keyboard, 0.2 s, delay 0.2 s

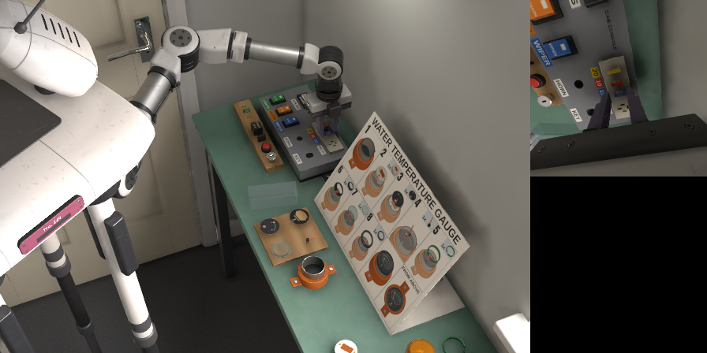R 120 1432 1401, 0 100 -1, 93 0 36, 27. Base. Camera 1514, -2 76 65, 100 3 0

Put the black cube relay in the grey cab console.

> a39 r2 w11 z8
